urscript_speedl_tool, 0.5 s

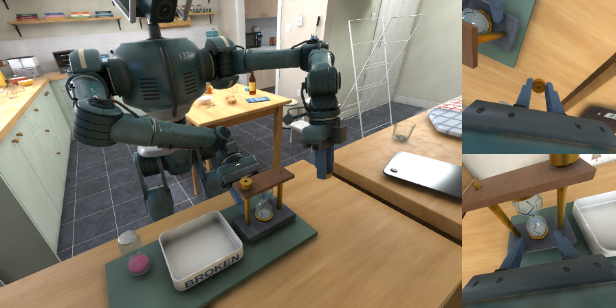R 37 391 431, 43 54 -72, -86 0 -51, 60. L 209 323 459, 8 97 -21, 73 9 68, 26. Base. Camera 437, -3 49 87, 100 7 0

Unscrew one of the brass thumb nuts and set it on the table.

speedl(in_tool([0.000, 0.000, 0.000, 0.00, 0.00, 0.00]), a=5) # right
rq_move(116) # right
speedl(in_tool([0.036, 0.025, 0.149, -0.04, 0.45, 1.02]), a=5) # left
rq_move(209) # left
set_base([0.000, 0.000, 0.000])
